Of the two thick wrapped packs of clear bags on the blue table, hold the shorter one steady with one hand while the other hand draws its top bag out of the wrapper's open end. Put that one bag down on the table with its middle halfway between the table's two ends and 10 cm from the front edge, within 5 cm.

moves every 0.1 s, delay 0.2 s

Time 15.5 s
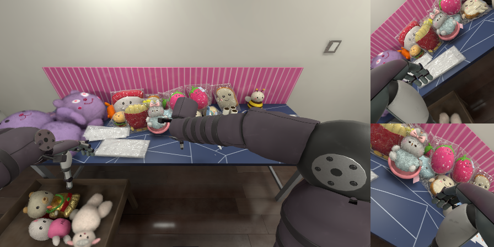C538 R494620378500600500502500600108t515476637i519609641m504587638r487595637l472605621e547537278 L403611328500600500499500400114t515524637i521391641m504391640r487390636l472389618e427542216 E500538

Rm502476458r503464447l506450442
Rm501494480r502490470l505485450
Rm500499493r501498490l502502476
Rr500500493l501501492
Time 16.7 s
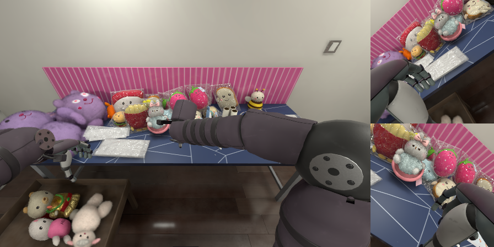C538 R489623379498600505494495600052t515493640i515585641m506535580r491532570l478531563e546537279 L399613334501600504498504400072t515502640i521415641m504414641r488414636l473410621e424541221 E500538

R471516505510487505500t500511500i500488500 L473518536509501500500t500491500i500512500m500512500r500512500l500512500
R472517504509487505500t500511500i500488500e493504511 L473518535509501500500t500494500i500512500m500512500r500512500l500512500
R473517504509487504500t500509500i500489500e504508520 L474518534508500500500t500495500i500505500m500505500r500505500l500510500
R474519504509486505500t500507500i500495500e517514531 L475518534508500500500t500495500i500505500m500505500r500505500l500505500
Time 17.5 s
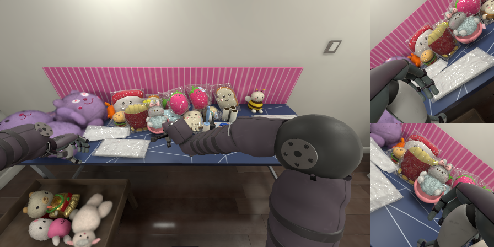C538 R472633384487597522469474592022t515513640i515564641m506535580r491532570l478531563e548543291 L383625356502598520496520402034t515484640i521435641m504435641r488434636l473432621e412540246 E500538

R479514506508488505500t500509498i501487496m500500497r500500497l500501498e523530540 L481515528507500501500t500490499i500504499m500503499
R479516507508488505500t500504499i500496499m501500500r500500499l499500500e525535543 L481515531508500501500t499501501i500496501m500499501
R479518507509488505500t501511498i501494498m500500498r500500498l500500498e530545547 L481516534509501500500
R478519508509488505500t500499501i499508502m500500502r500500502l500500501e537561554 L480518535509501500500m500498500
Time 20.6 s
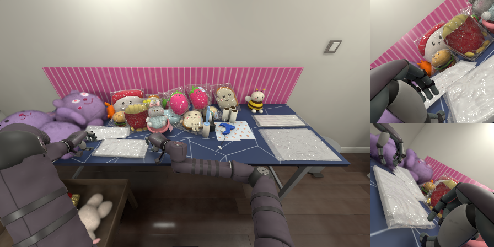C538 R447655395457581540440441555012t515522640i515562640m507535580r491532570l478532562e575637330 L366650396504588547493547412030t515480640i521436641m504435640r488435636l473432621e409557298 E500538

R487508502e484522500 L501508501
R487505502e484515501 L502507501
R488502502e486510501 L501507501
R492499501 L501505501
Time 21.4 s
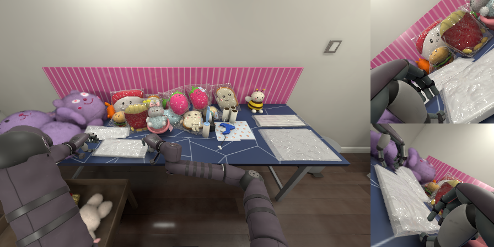C538 R441658396457581540440442555012t515522640i515562640m507535580r491532570l478532562e568644331 L366655397504588547493547412030t515480640i521436641m504435640r488435636l473432621e408560301 E500538

R498489499
R499492499
R499495499
hold
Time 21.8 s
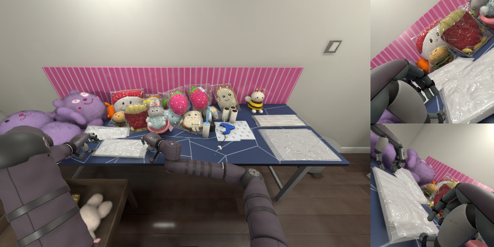C538 R440655396457581540440441555012t515522640i515562640m507535580r491532570l478532562e567641332 L366655397504588547493547412030t515480640i521436641m504435640r488435636l473432621e408560301 E500538

hold
hold
R499498499500500503500e497515497 L501502499
R498496499501500506500e493533492 L501505499
R496496499501499510500e482561483 L501506499
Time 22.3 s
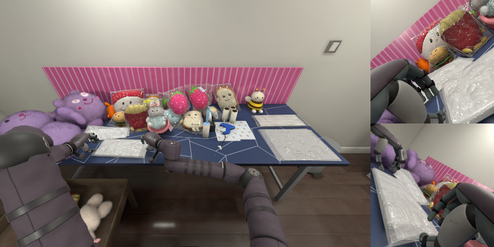C538 R440654396456581540441441555012t515522640i515562640m507535580r491532570l478532562e567642332 L366655397504588547493547412030t515480640i521436641m504435640r488435636l473432621e408560301 E500538

R496497499501500511500e470580472 L501504499
R497499501501500510500e466576469 L501503499
R498500501500500508500
L501502500t500503500
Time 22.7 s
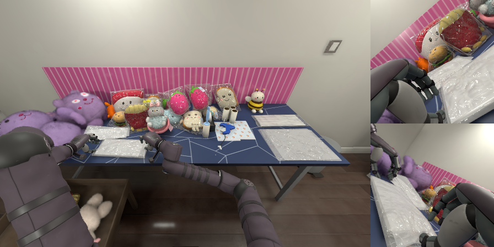C538 R437653396447575540448434554014t514520640i515562640m507535580r491532570l478532562e560663325 L366656396504588547493547412028t515478639i521436641m504435640r488435636l473432621e407561302 E500538

hold
Lt501504500
Lt501505501
Rt501503499
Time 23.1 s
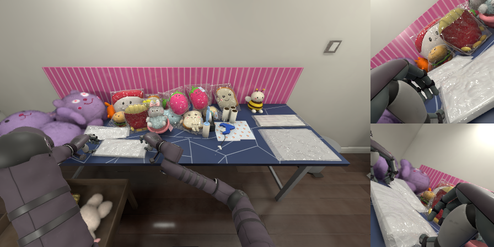C538 R437653397445573540449433554014t514520640i515562640m507535580r491532570l478532562e557669322 L366657397504588547493547412028t515478639i521436641m504435640r488435636l473432621e407561302 E500538

Lt501505501
Lt501506501
Rt502503500
Rt502503500
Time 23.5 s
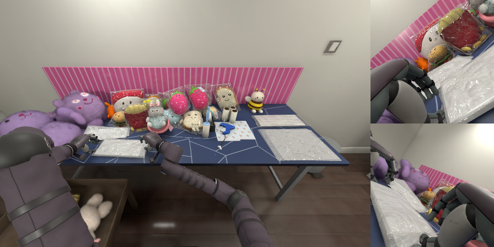C538 R437653397445573540450433554013t515521639i515562640m507535580r491532570l478532562e557669322 L366656397504588547493547412028t515479639i521436641m504435640r488435636l473432621e407561302 E500538

Lt501506501
Rt502503500 Lt501507501
hold
Lt501507502
hold
Lt501507502
hold
Lt501508501
hold
Lt501508500
hold
Lt501508500
hold
Rt501502500
Lt502508501
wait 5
Lt501509502
hold
hold
Rt501502499
Lt502509501
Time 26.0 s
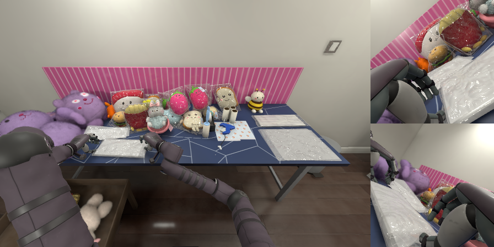C538 R437653396445573540450433554012t515522639i515562640m507535580r491532570l478532562e557669322 L366656397504588547493547412030t515481640i521436641m504435640r488435636l473432621e407561302 E500538

hold
hold
hold
hold
Lt501509500
hold
Rt500501500
hold
hold
hold
Rt501502500
hold
hold
Rt501502500
Lt502508501
hold
Lt501507501
hold
Lt501507502
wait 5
Rt502503500 Lt501507500
hold
hold
hold
hold
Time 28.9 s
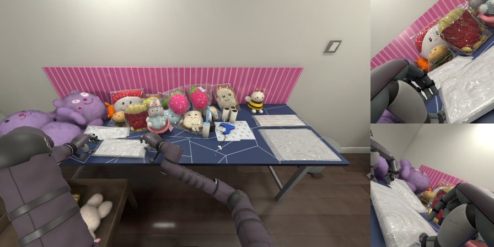C538 R437653397445573540450433554012t515522639i515562640m507535580r491532570l478532562e557669322 L366656397504588547493547412030t515481639i521436641m504435640r488435636l473432621e407561302 E500538

Lt501507501
Rt501502499
hold
hold
hold
Rt500501500
hold
hold
Lt501506501
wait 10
Rt501502500
hold
hold
hold
hold
hold
hold
hold
Lt501506501
hold
hold
hold
hold
hold
hold
Lt500505501
hold
hold
hold
hold
Rt501502499
hold
Lt501506500
hold
hold
Rt501501500
hold
Lt501505501
hold
Rt501502500
hold
hold
Rt501502500 Lt501505502
hold
hold
hold
Rt501502500
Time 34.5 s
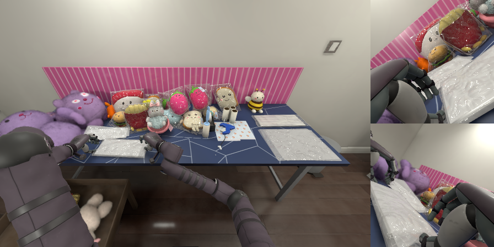C538 R437653397445573540450433554013t515521640i515562640m507535580r491532570l478532562e556669322 L366656397504588547493547412030t515480639i521436641m504435640r488435636l473432621e407561302 E500538

hold
hold
Lt501506500
hold
hold
hold
hold
hold
hold
hold
hold
Rt500502500
hold
hold
hold
hold
Rt501502499 Lt501505501
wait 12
R498499500501495501500t501501500e508490505 Lt501506502
R496500500502490502500e516480510
R496500500503487504500e519479510
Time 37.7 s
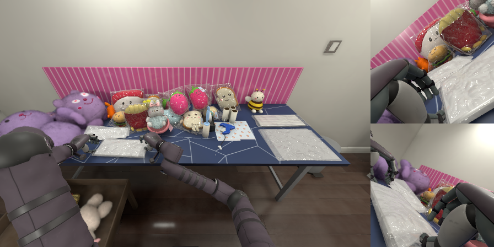C538 R437653396443573539449432552013t515521639i515562640m507535580r491532570l478532562e557668322 L366656397504588547493547412029t515480640i521436641m504435640r488435636l473432621e407561302 E500538

R496501500503487505500t502502500e515484507 Lt501506501
Re509491503
R498500499501495503500t502503500 Lt501506500
R499499499t502504500
